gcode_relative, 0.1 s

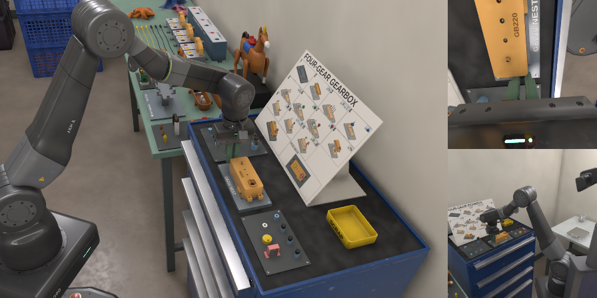R 463 400 45, 1 1 -100, -82 -57 -1, 9. Base. Camera 658 -454 771, -20 76 -62, 95 29 6

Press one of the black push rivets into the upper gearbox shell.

G91 G1 X0.4 Y0.3 Z6.4 A0.0 B0.0 C0.0 S0.2
